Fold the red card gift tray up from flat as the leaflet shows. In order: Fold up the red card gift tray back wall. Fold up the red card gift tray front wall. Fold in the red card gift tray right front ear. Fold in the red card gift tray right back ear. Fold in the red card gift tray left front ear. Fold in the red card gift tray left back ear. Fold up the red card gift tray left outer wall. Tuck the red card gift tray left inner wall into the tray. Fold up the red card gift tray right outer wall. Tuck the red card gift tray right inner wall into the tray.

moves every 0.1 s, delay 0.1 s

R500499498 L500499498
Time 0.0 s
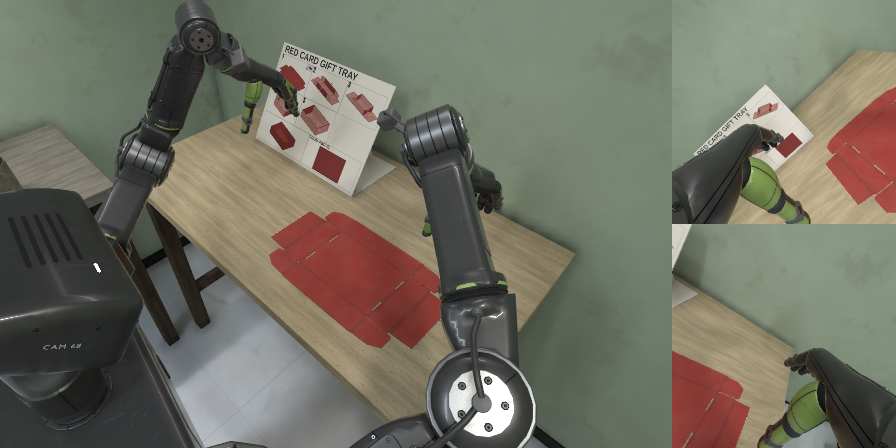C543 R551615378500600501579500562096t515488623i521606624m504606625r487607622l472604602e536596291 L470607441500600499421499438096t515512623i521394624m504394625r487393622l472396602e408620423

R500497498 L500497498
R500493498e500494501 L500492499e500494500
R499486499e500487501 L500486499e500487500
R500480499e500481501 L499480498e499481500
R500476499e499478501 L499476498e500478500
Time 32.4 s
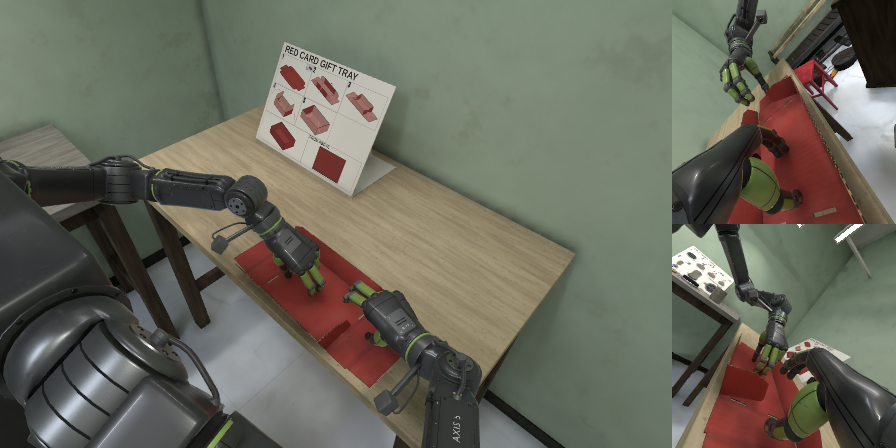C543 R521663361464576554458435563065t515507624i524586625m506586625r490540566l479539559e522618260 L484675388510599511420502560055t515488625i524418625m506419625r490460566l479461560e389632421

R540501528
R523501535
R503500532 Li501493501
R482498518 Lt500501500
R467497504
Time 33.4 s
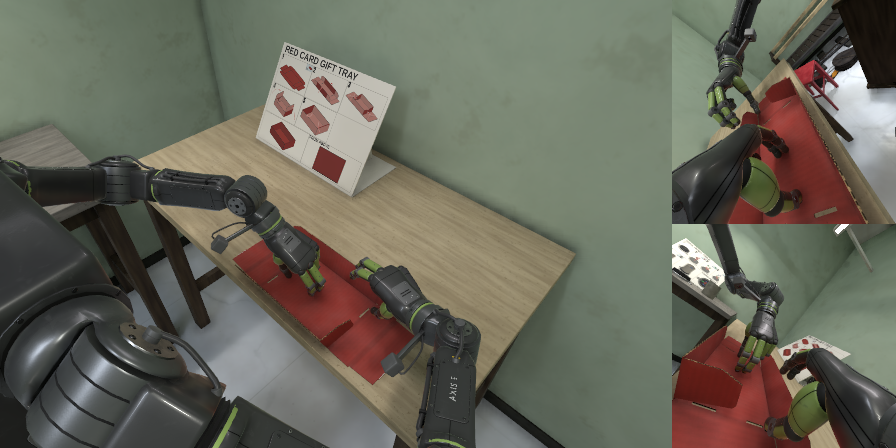C543 R514663376465577554458436564064t515508624i524586625m506586625r490540566l479539559e523624270 L484675388511599510420502560054t515488624i523419626m506419625r490460566l479461560e389632421

R488507530 Li504492500
R497505521
R501499502
R503490476
R507487457 Lt498501501i503493501
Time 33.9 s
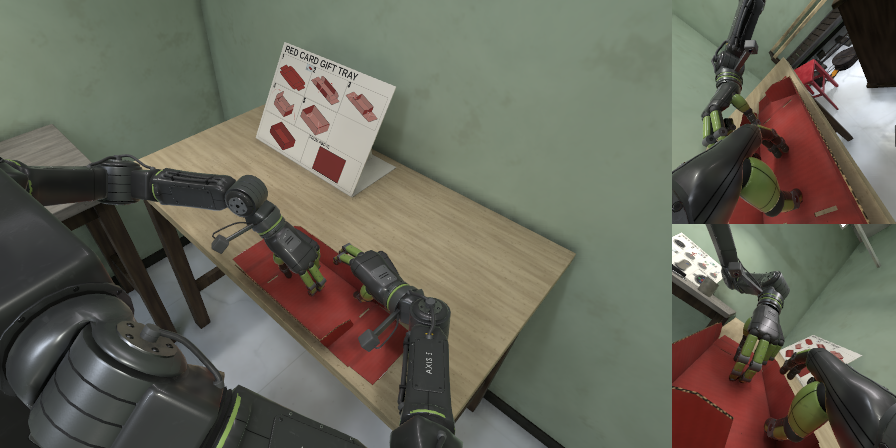C543 R510665385464576554458436564065t515507624i524586625m506586625r490540566l479539559e523626273 L484675389510599511420502560054t516487624i524418625m506419625r490460566l479461560e389632421

R515491453
R515489458497497498500
R506473465491492494500
R498468476489490493500
R497481488493494496500 Lt498501499
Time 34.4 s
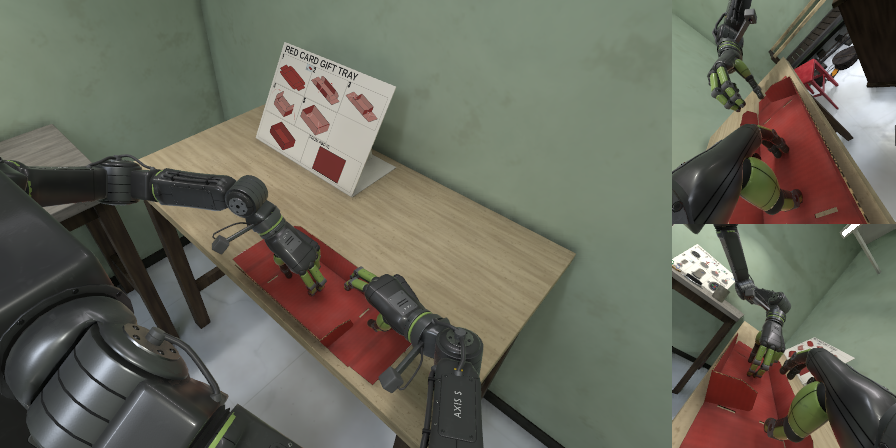C543 R515655362466582545450443565065t515507624i524586625m506586625r490540566l479539559e525610258 L484675389510599511420501559054t516488625i523419625m506419625r490460566l479461560e390632421

hold
hold
R500499501 Lt501500500i504492501
hold
Lt501499500
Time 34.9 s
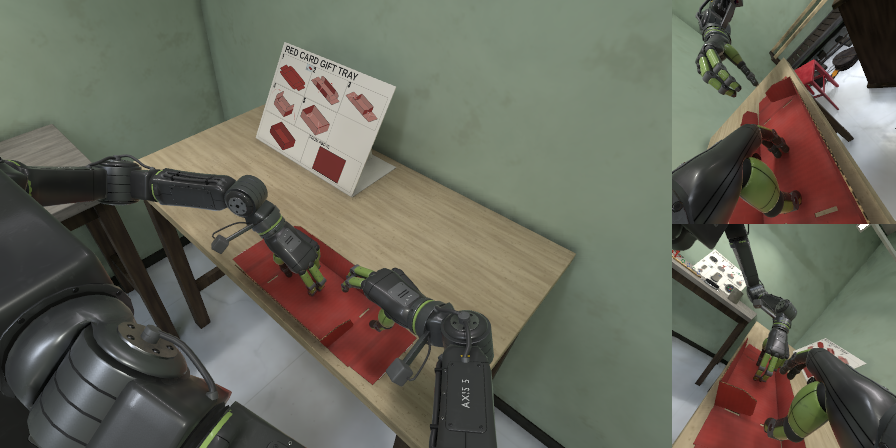C543 R515653361466585541446447566065t515507624i524586625m506586625r490540566l479539559e525609258 L484675389511599510420502560055t515489624i524419626m506419625r490460566l479461560e389632421

R499498501 Li503491500
hold
hold
hold
R518510502504502502500
R537521505507504505500
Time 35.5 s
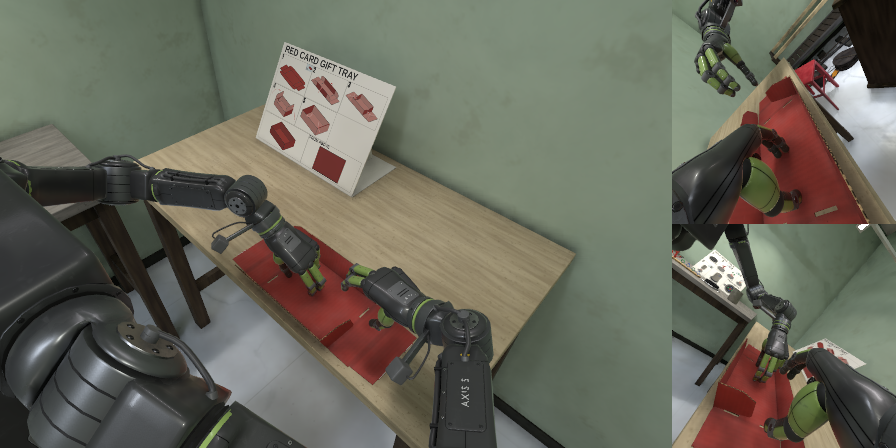C543 R517654361466583543448445565065t515507624i524586625m506587625r490540566l479539559e525610259 L484675389511599511420502560055t515488624i524418625m506419625r490460566l479461560e389632421

R545525509507505506500
R543522514506504505500
R540513523504502502500
R533505532501501500500
R510500534
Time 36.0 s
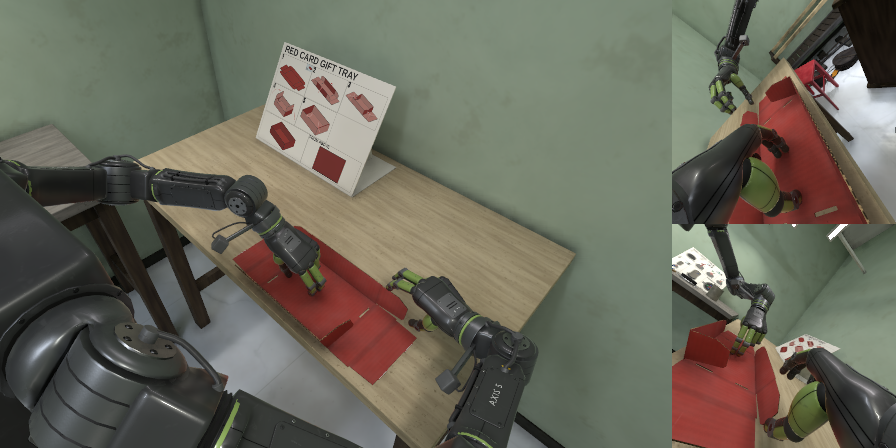C543 R538663370462576553455435562065t515507624i524586625m506587625r490540566l479539559e525622273 L484675389511599511420502560055t515488624i524418625m506419625r490460566l479461560e389632421

R486499529 Lt500500501
R470498511
R464496494
R463496487 Li503492500
R463497490e494500474
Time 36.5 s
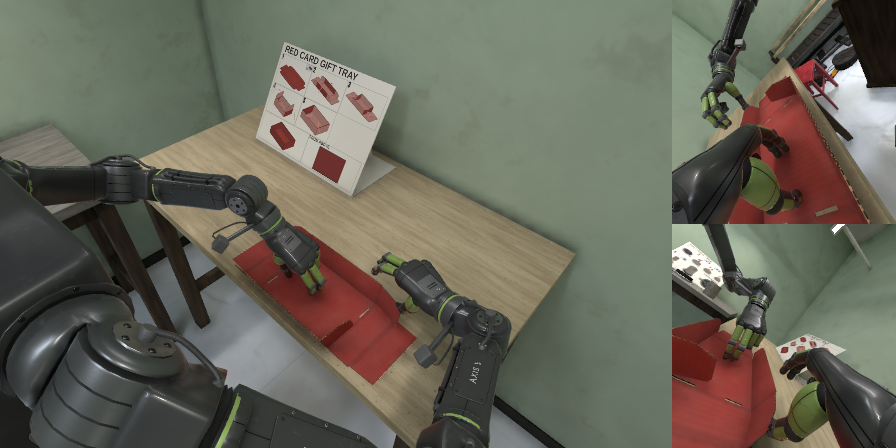C543 R525662376463577552455436563065t515506624i524586625m506587625r490540566l479539559e524623273 L484675389510599511420502560055t515488625i524418625m506419625r490460566l479461560e389632421

R464500501
R466503514
R474506525 Lt500500499i503492501
R484508531
R493506525t501501500
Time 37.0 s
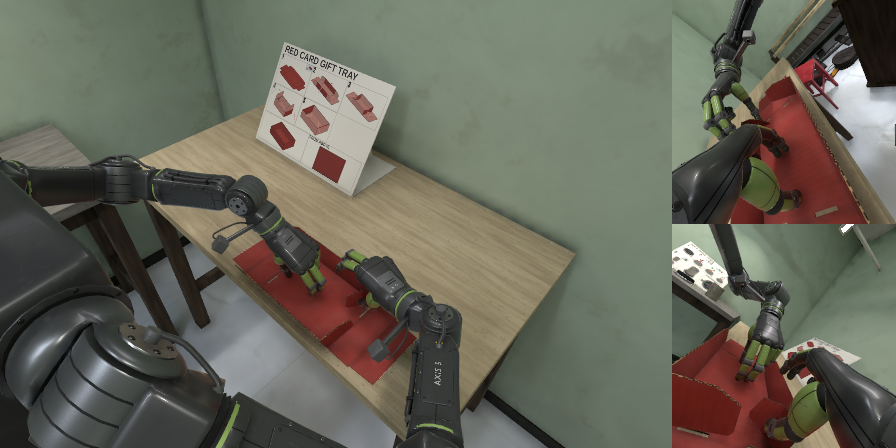C543 R510664384463577552455436563065t515506624i524586625m506587625r490540566l479539559e523627276 L484675389510599511420502560055t515488624i524418625m506419625r490460566l479461560e389632421

R499502511
R503494486
R506487463 Li502493501
R514489453t499500500
R519492455499498499500
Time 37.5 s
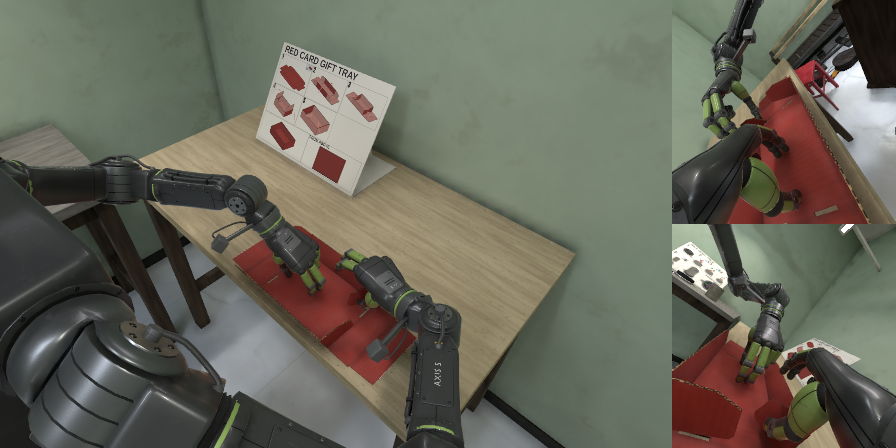C543 R513661374463577552455436563065t516507624i524586625m506587625r490540566l479539559e523623267 L484675389511599510420502560054t515488624i523419626m506419625r490460566l479461560e389632421

R512480463494494496500
R502467471490490493500
R498474483492492494500 Li503491500
R498490494
hold
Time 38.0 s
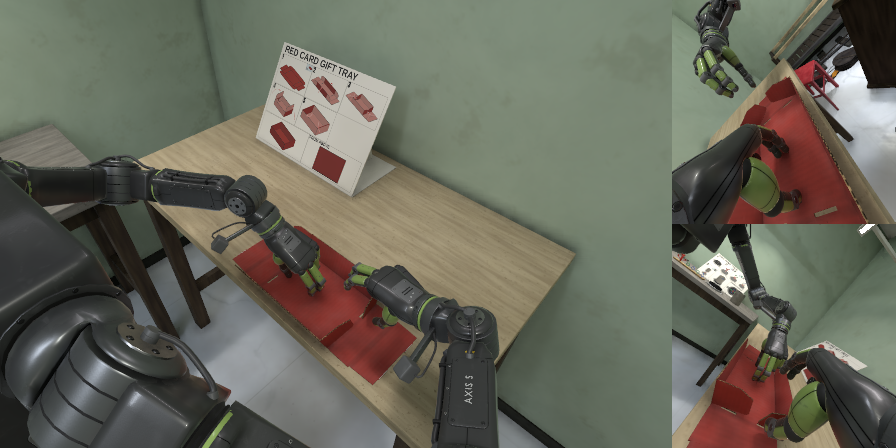C543 R516652361465585540444447564065t515507624i524586625m506587625r490540566l479539559e525611260 L484675389511599510420503560054t515488624i523418625m506419625r490460566l479461560e389632421

Li504492500
R498500502499500498500t500506500i500495500m500495500 L496510499502500504500t500503500i504490500m500498500
R487500511493498490500 L496494499502499504500t500503501
R475500521487497481500t500505500i500495500m500495500 L496475498
R469498526484496476500t500504500 L497458499501498501500i500498500
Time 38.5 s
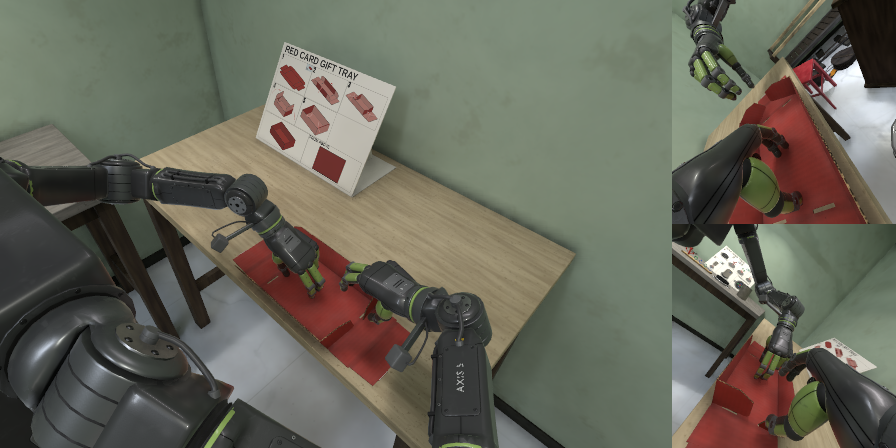C543 R511653365477592530436462567054t515512624i524581625m506582625r490540566l479539559e527610264 L484671388507599511419499559063t515491625i527409625m506417625r490460566l479461560e390630422

R469499525485497475500t501517498i499492499m500492498r500501498l500500498 L493455499500498499500t500503500i497503500m500496500
R473506521487498477500t500505500i500497500m500497500r499500500l501500500 L482467498495499495500i497504500
R479517516489498482500t500496500i500501500m500501500r500500501l500500501 L472481497489500491500
R487531509494499490500m500505501 L464491496486501487500
R494541503498500496500t500493500i500504500m500505500 L461496496484502486500i500501500m500498500
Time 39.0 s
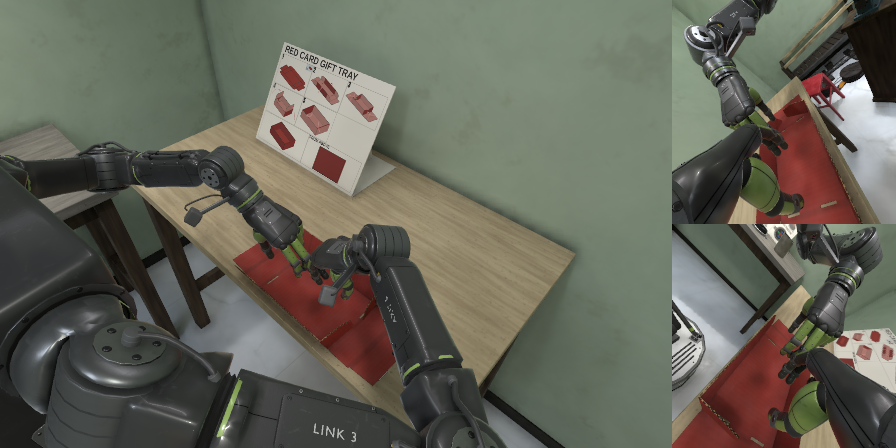C543 R500660374509599510426500567048t515516624i523579625m506579625r490540566l479539560e531612282 L474656387520598499419517557066t515493625i524412625m506413625r490460566l479461560e376629425

R499538499 L459499495484502485500
R499528499 L459499494484502485500
R499520499 L460500495484502486500
R499515499 L463504498484501486500
R501510499 L472519504486500487500
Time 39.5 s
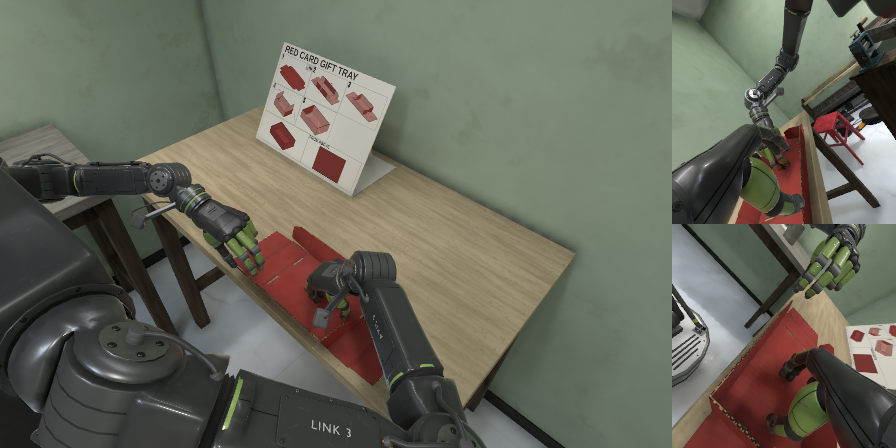C543 R500674375510599511426500568053t515512624i523579625m506582625r490540566l478539560e529617283 L454656383544585471431553549066t515493625i524413625m506413625r490460566l479461560e343632418

L486532510490500489500
R502509498i501503501 L509524514494500493500
Ri501504501 L529507516
Ri501505501 L538498517
L538498514e537504510
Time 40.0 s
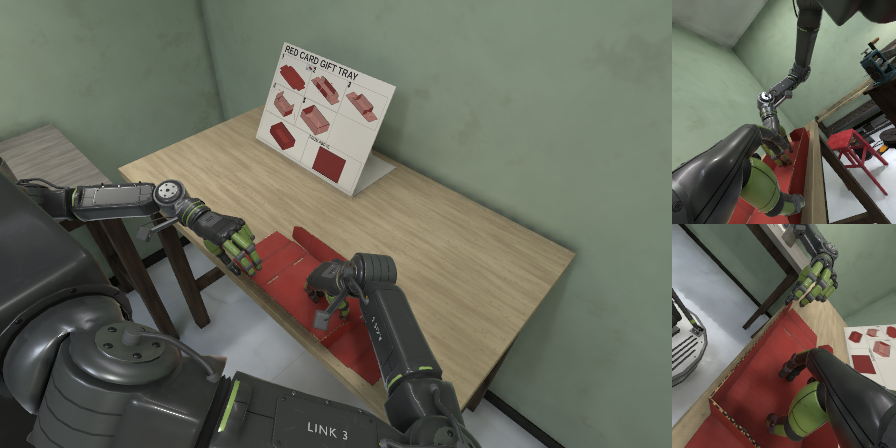C543 R500674375509599512426499568053t515512624i524579624m506582625r490540566l478539560e529617282 L460664390553576463437564543066t515494625i524413625m506413625r490460566l479461560e347641412

Ri501506501 L537499504
Ri501506501 L535501491
Ri500506502 L528505478t500499499
L520507472
Ri500507501 L510506477
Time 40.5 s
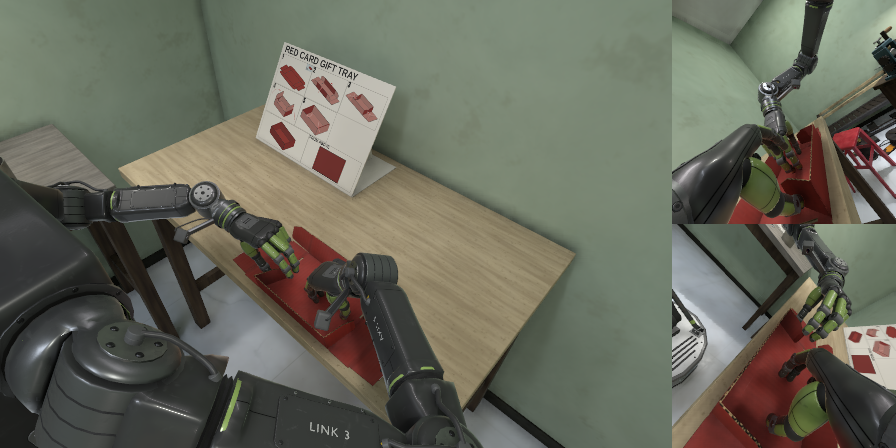C543 R500674375508599512426498567054t515512624i524579625m506582625r490540566l478539560e529617282 L476665384552577463437564544066t515493624i524413625m506413625r490460566l479461560e363644413

Ri500507501 L502502490t500499500
Ri501507501 L496494514
Ri501508501 L491489535
L485492545e488489509
L481499546t500501500e487491507
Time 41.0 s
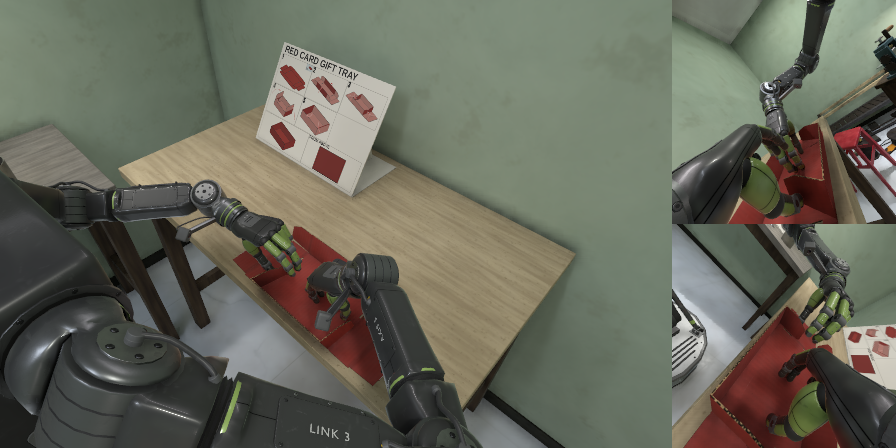C543 R500673375508599512426498567054t515512624i524580626m506582625r490540566l478539560e529617282 L475663390553577464437564543065t515493624i524413625m506413625r490460566l479461560e362643413

L489502549e498493507
Ri500509500 L500501552
L509499552
Ri500510500 L514499550
L524500546
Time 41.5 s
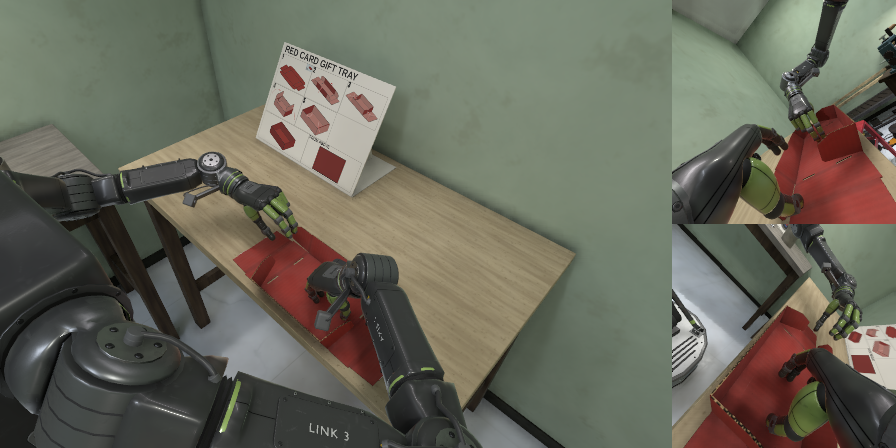C543 R500674375508599512426498567054t515512624i524580625m506582625r490540566l478539560e529617282 L474664419553577463437564543066t515493624i524413625m506413625r490460566l479461560e368639419

L533501537
Ri501510500 L534501512
L528500486e520498497
Ri500511500 L511499471501499500500e494506497
L494497466
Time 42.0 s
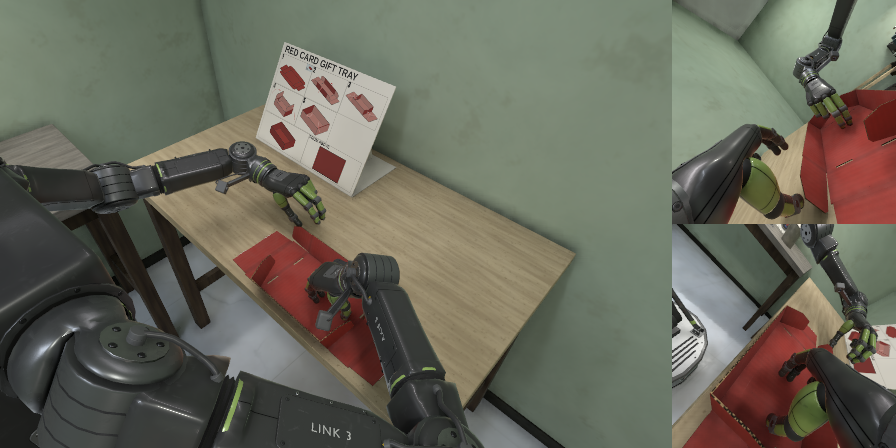C543 R500674375508599512426498567055t515512624i524581625m506582625r490540566l478539560e529617282 L488664422553577463437564544066t515493624i524413625m506413625r490460566l479461560e383636419

L485498465
Ri500510501 L487498465
L498500465t500500501
L510503467
L522505474t501499501
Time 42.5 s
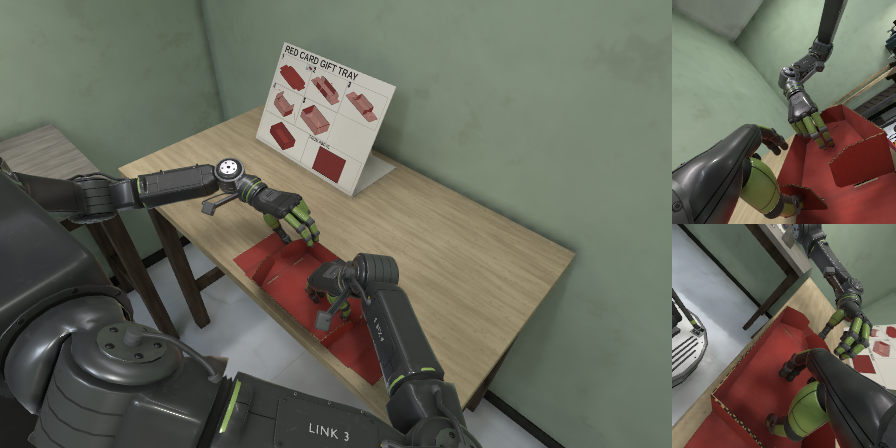C543 R500674375508599512426498567054t515512624i523581625m506582625r490540566l478539560e529617282 L485664405553577464437564544066t514494624i524413625m506413625r490460566l479461560e374641417

L527507482e525502494
Ri501511500 L522506492
Lt501499500
L484494505
L462488511t500498499i500505500m500505500
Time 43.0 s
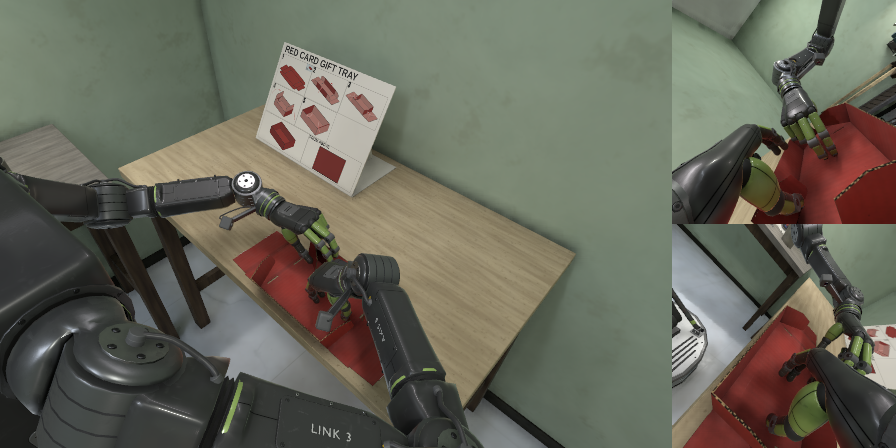C543 R500674374508599512426498567055t515512624i524582625m506582625r490540566l478539560e529617282 L494666398553577464437564544065t516493625i524413625m506413625r490460566l479461560e382642414

L452493520499500499500t499498499
L452501527498501498500t499497500i500505500m500505500
L452504531496502495500t500499500i500501500m500501500e465500498
L451504531494503492500t500488500i499505500m500505499r500500499l500500499e468500496
Ri500511500 L452504530494503492500t500497500i500501500m500502500r499500500l501500500
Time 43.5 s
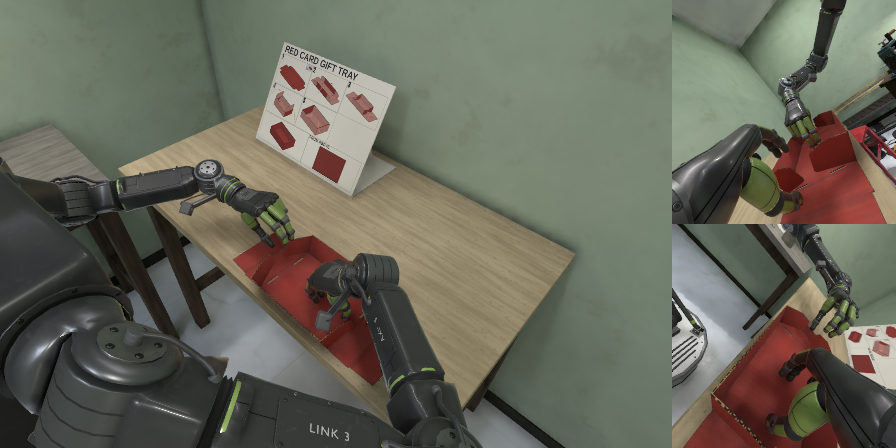C543 R500674375508599512426498567054t515512624i524581625m506582625r490540566l478539560e529617282 L466664412557571459442570541054t515487624i524419625m506419625r490460566l479461560e359642415

L456506527494502492500t500490499i500506499m500506499r500500499l500500499
L473513516t500503500i500499500m500499500r500500501l500500501
Ri500512500 L492519505
L504514497
L508506493
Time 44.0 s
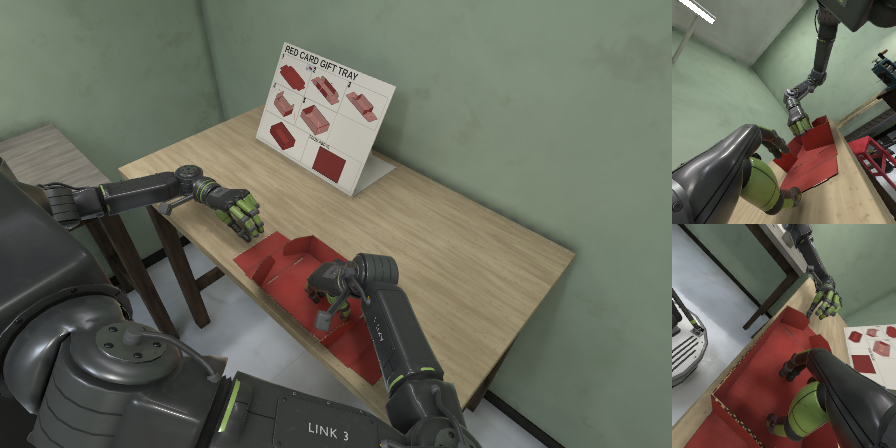C543 R500674374508599511426498567054t515512624i523581625m506582625r490540566l478539560e529617282 L455670418562564455448576538050t515485624i523420625m506420625r490460566l479461560e355644412

L509502491
L508501492
Ri501512500 L505501495t500503500l500500499
Ri501513501 L504503496
hold
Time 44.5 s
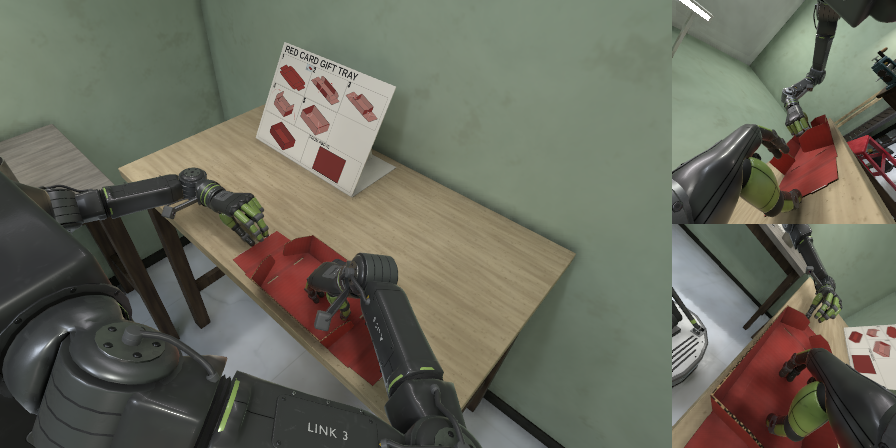C543 R500674375509599511426499567054t515512624i523580625m506582625r490540566l478539560e529617282 L457670416561565455448576539053t515488624i523420625m506420625r490460566l478461559e356644411

hold
R500511499 L504501497t501500501
R500513499 L504498498t501499501
Ri502515499 L504493497
L505488496t501496500e498497503
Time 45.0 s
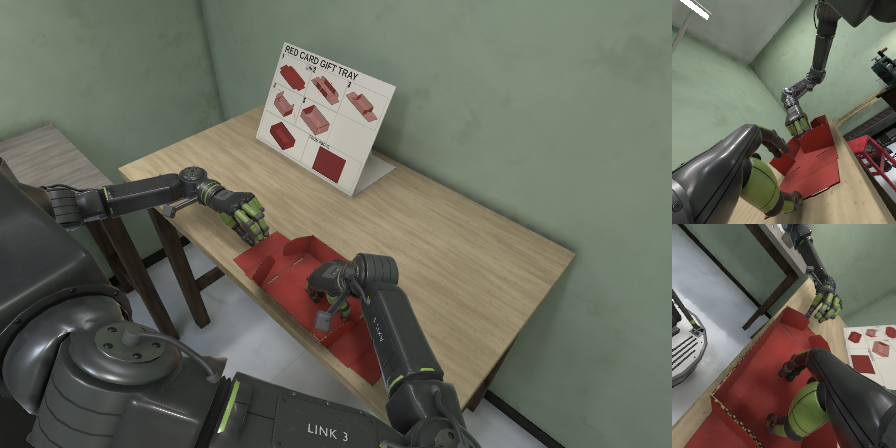C543 R500673375508599512426498567054t515512624i523580626m506582625r490540566l478539560e528617282 L458669415561566455447575539057t514492625i523420625m506420625r490460566l478461559e356644411

L508484493
L511483489t502490500
Ri501515500 L515485485t502486500
Ri501516500 L519489481t502482500
Ri501517500 L523495477t503478500
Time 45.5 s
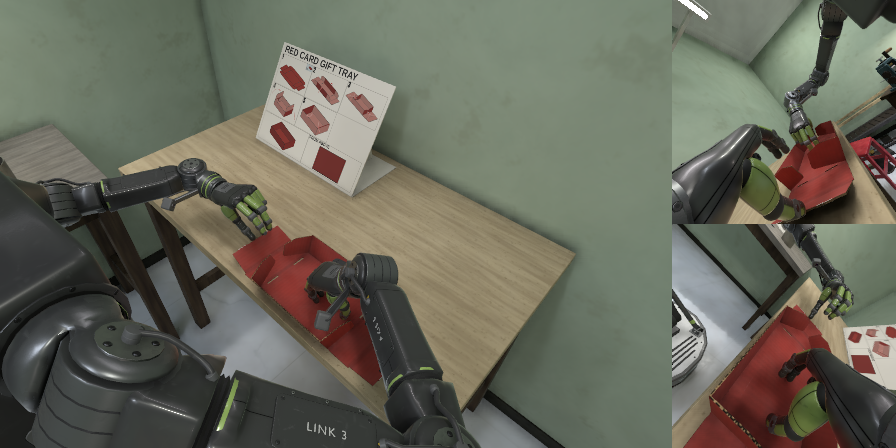C543 R500674375509599512426498567053t515512624i523578625m506582625r490540566l478539560e528617282 L461660412561567457446574540066t513500624i523420625m506420625r490460566l478461559e355642414

L526503474t504475499
Ri502520500 L525512475t505482499
L519513483
L511510489t502500500e509506494
R498512500i502516499 L504508496499501499500t501503501e505502498
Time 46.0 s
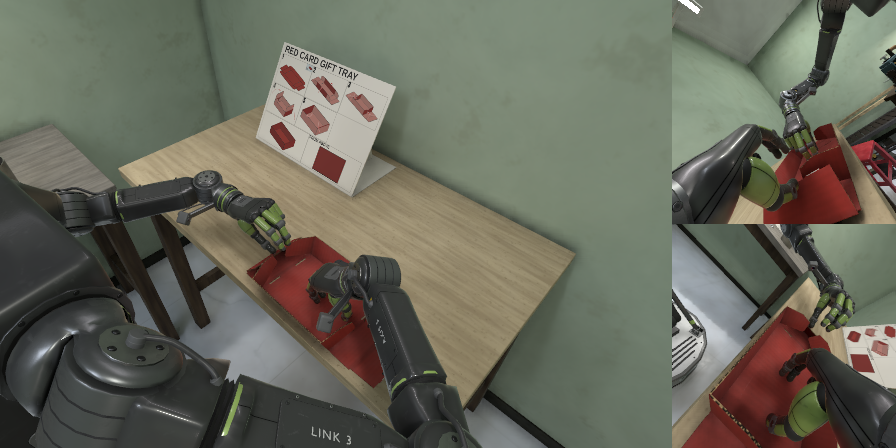C543 R501674374508599512426498568055t515512624i524582626m506582625r490540566l478539560e529617282 L472663401561565455448576539040t517475623i523420625m506420625r490460566l478461559e362646410

L491500510499506499500t500506501
L479494521499510499500t499507501
L478500524499507499500t499508501
L483511518499503499500t499507500
L492518508499501499500t499505500
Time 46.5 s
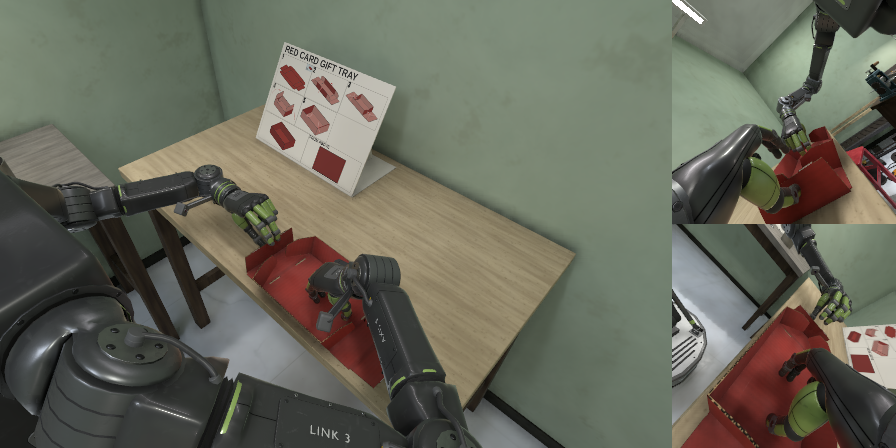C543 R500674375508599512426498568055t515512624i524581625m506582625r490540566l478539560e528617282 L464665409557563448453577543049t516484624i523420625m506420625r490460566l478461559e363644413

L501519500
L507513494t499501500
L509505491
L506501494
hold
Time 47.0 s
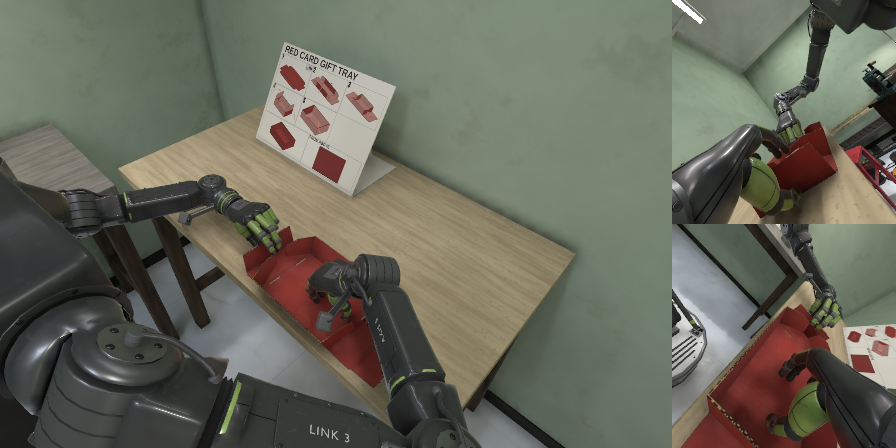C543 R500674375508599512426498568054t515512624i524581625m506582625r490540566l478539560e528617282 L466670407557563448454578543051t515485624i523420625m506420625r490460566l478461559e366646411

Ri501517499 Lt500502500
Ri501518500 Lt500502501
Lt500502501
L502501499
L503500497t500503500
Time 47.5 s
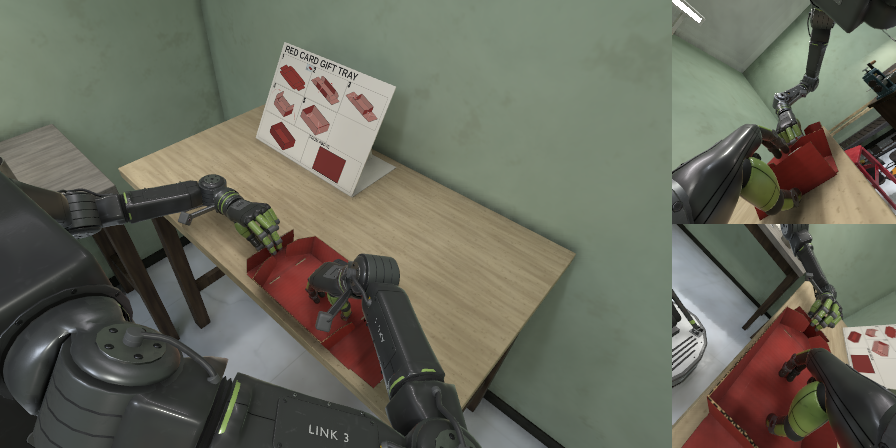C543 R500674374508599512426498567054t515512624i524581626m506582625r490540566l478539560e528617282 L466670407557563448454577543051t515486625i523420625m506420625r490460566l478461559e366646411

L505496496e501499502
L506490495498500498500e500498502
L506483495497500497500t500498500
L508479492496500496500
Ri501519498 L512479488496500496500t500495500i500501500
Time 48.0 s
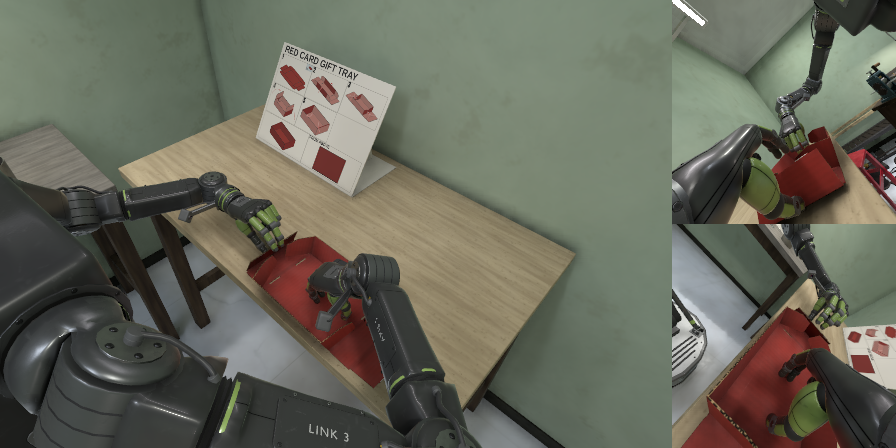C543 R500673375508599512426498567054t515512624i524580626m506582625r490540566l478539560e528617282 L468665405558561447455579541062t515497624i523420625m506420625r490460566l478461559e365645412

Ri501520498 L515483485496500496500t500487501m500501500r500500499
L514489486m500502500r500500498l501500499
Ri502519499 L501506499498501498500t500487500i500499500m501500500
L487522513t500499500i500495500m500495500r500499500
L485529515499500499500t500510500i500493500m500492500r500500501l500500501
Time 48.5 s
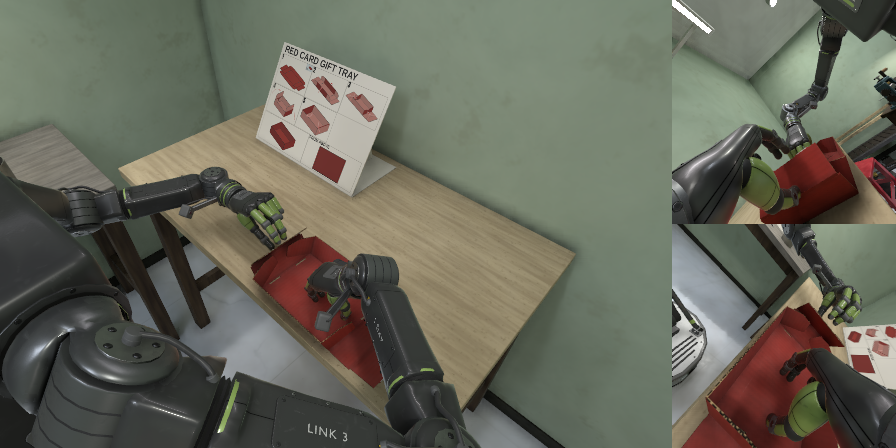C543 R500674375508599512426498568056t515512624i523585625m506582625r490540566l478539560e528617282 L469659404560558445457581540047t516482624i523420625m507421625r490460565l479461558e366646412

Ri502514499 L493529507t499511501i500494500
Ri502513499 L502518498t500507500
Rt500499501i502512500 L508506493
Ri502512500 L508496492499500500500e503500500
Ri502511500 L508491491498501499500e502500501
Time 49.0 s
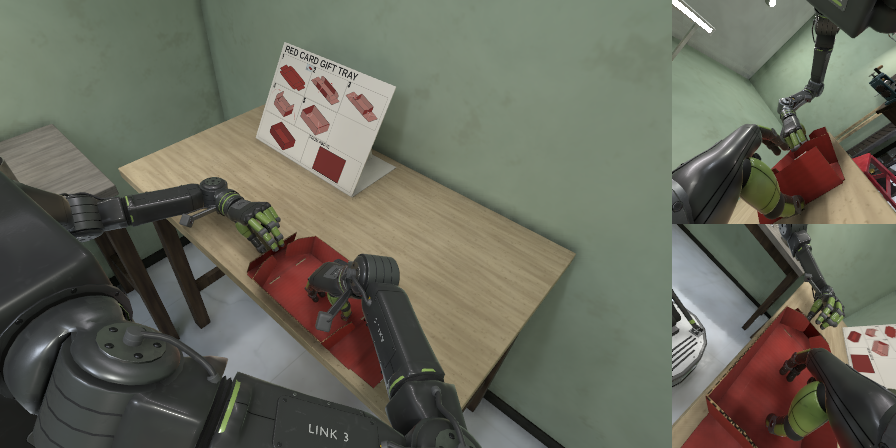C543 R500674375508599512426498568057t515511625i524584625m506582625r490540566l478539560e528617282 L467667405560558445457581539070t515498624i523413625m506413625r490460566l479461559e367647410

Rt500501500i501508500 L509487491497501497500e503502498
Rt500509499i500499500m500496500r500500498l501500499 L510484490496500495500t500492501e505504496
Rt501518498i499493500m500492499r500500497l501500497 L512485487495500494500t500488501e507505494
Rt501520497i500492500m500491499 L513488485495501495500t500485501
Rt501510498i500498500m500497499r500500497l501500497 L513492485496501496500t501483501
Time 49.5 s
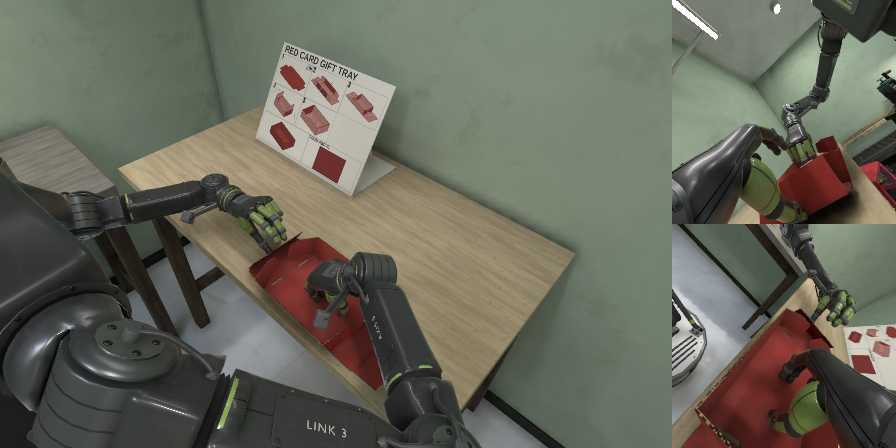C543 R499674375509599512426499568033t515525623i522571624m506575624r490540564l479539557e528618282 L471660403563553443461585536073t513501624i523413625m506413625r490460566l479461559e368647410

Rt500498500i501505501m500502500r500500497 L512495487t503494501
Rt500491502i501509502m500504501l500500498 L509500490498500499500t502495501i500504500m500504500r500500499l500500499
Rt500490502i501510503m500504501r500500497l500500498 L505504493500500501500i500505500m500505500r500499498l500500498
Rt500489502r499501498l500501498 L503507495t502504500i500503500m500503500
Rt500489501i501510502m500502500l500501499 L502507497500500501500r500500498
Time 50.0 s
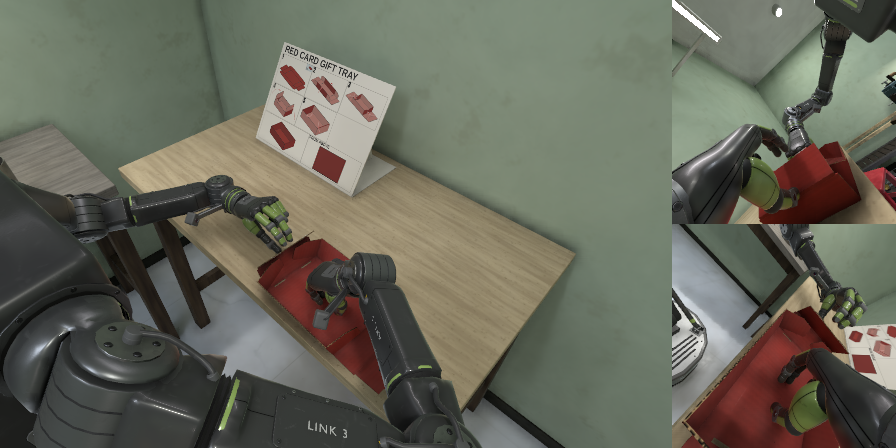C543 R500674375509599511426499568035t515524623i522569623m506578625r490540559l479539554e528618283 L474658400563552443462585536050t513483624i523417625m506417625r490459564l479461558e369648409

Rt500491501i501511502m500502500r500501501l500501501 L501507498501500502500r500500499l500500499
Rt500492501r500500502l500500502 L501507498
Rr500500503l500500502 L501508497501500502500
Rm500501500l500499502 L501508497501500503500
Rt500493501i501511502r500500502 L501508497501501503500t502511501
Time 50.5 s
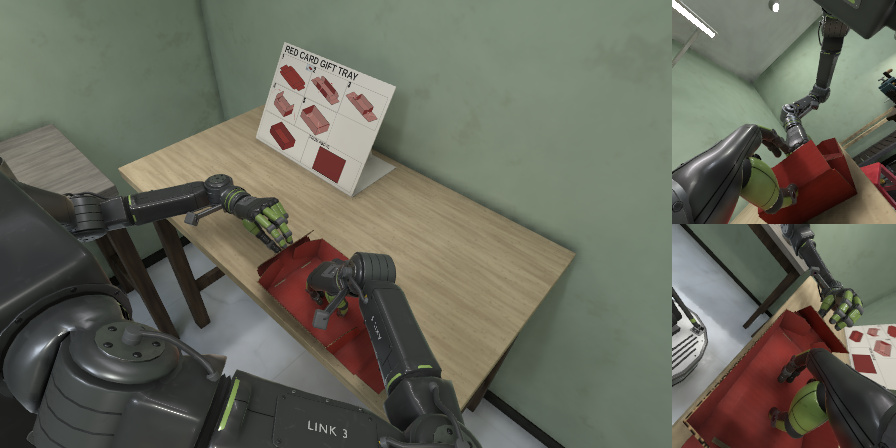C543 R500674375510599511426500568040t515520624i522570623m506580625r490541562l478540556e529618283 L473659400562555444460583538048t513480623i523417625m506417625r490459563l478461557e369648409

Rl501500502 L502508497501501502500t502500500i500510499m500510499r500500499
Rr500500501 Lt502499500i500511499m500511499l501499499
Rr500500501 L502506496t502502501i500507500m500507500
Lt502502501i500506500m500505500
hold
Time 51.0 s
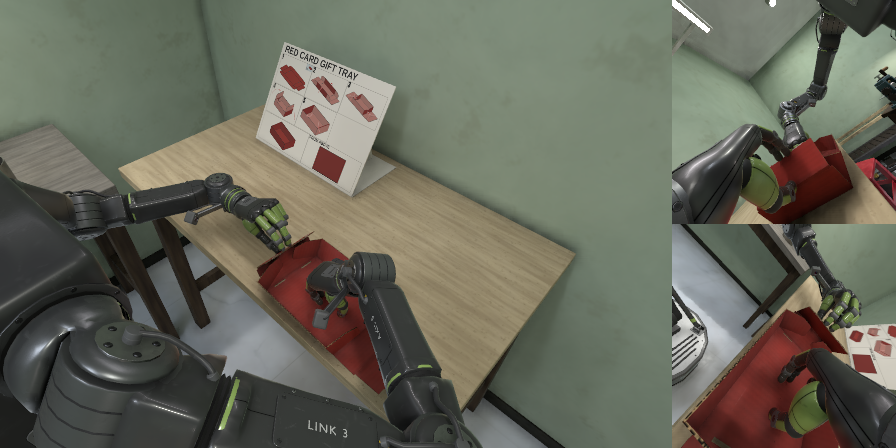C543 R500674375510599511426500568041t515520624i522570623m506581625r490541564l479540558e529618283 L473661400561557445458582539034t513475623i524425625m506427625r490459562l479460556e368647410

Rr500500501 Lt502503501i500505499m500503499
Lt502502501
Lt502500501i499506499m500502500
Lt502499500m500502500r500500499
Lt502498500i499507499m500502500
L501503497t503498500l500500499
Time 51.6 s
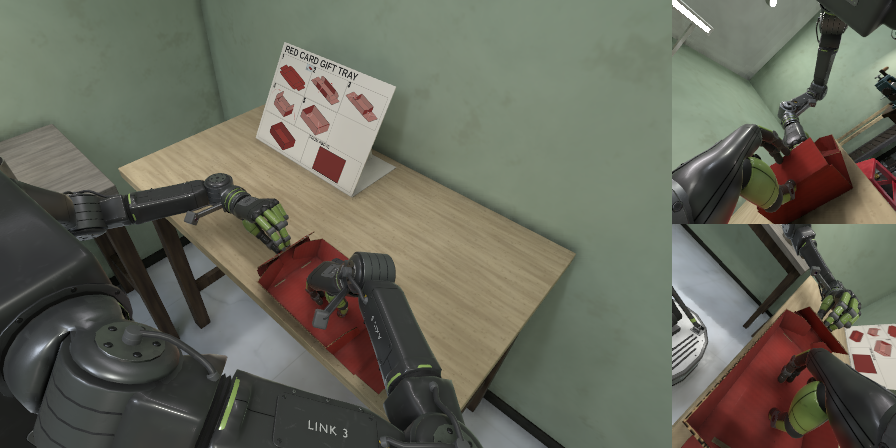C543 R500674375510599511426500568041t515519624i522570623m506581625r490541565l479540558e529618283 L473661400561557445458582539032t513474623i523425625m506431624r490459562l479460556e368647410

L499496499t503500501i500506499m500499500r499500500l500500501
L496490503t502506502i500501500m500494501r500500502
L489491510t502508501i500497500m500491501r500501503l500500503
L484498516t500508500i500494500m500492501r500501503l500500502
L483509517t500508500i500494500m500494500r500500502
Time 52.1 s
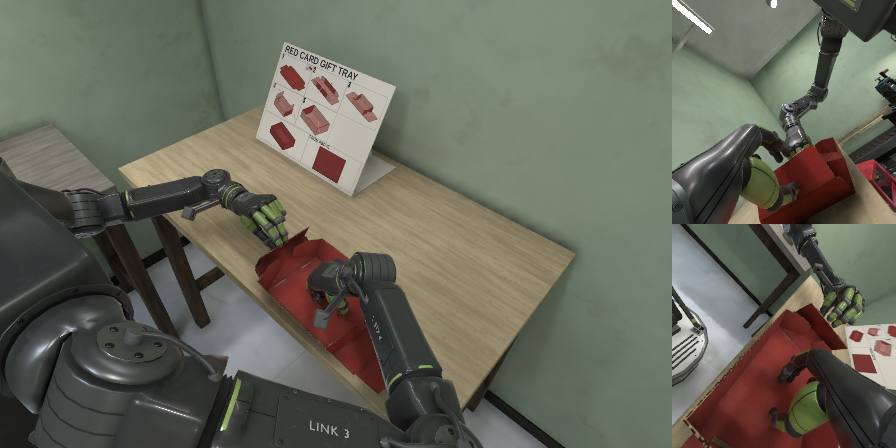C543 R500674375510599511426500568041t515520624i522570623m506581625r490541565l479540558e529618283 L471658402560557445458582539039t515480624i523426625m506426625r490460563l479460557e366646411

L486516515i500495500m500496500l500501501e495498501
L492520509t500505500i500495500m500495500
L498521503t500504500i500495500m500495500r500500501
L503516497t500506500i500495500m500494500
L506508495
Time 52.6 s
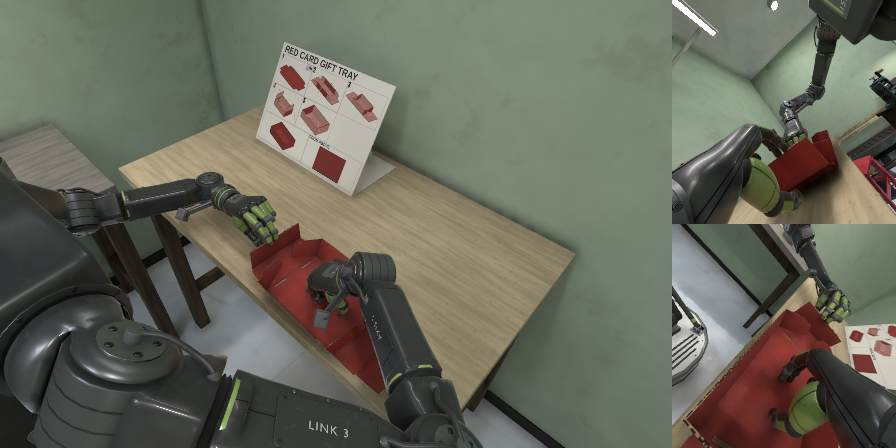C543 R500674375510599511426500568041t515519624i522570623m506581625r490541565l479540558e529617283 L465667408561557444458582539059t515490624i523416625m506416625r490460566l478461559e366647410

L505503496
hold
hold
L510498491
L520494484500501500500
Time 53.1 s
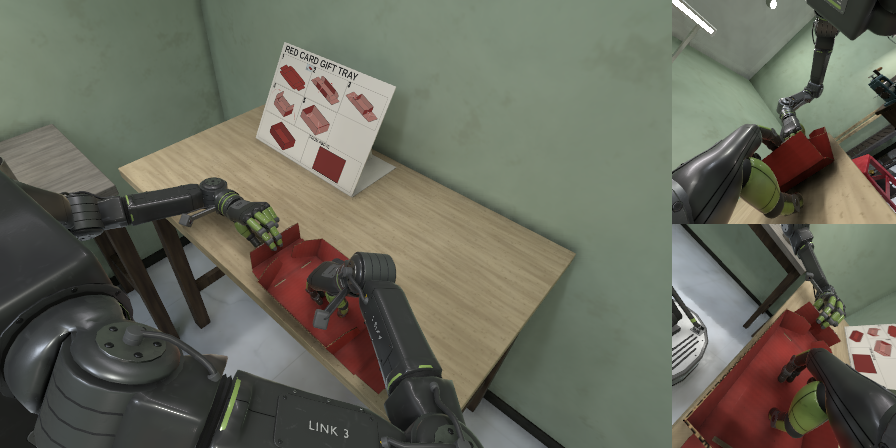C543 R500674375510599511426500568041t515519624i522570623m506581625r490541565l479540558e529617283 L467668406560557445458582539064t515492624i523414625m506413625r490460566l478461559e367648409

L519488484498501498500
L513482488496501496500
L509482491496500496500e504501499
L508485492497500496500t501499500
L507490493
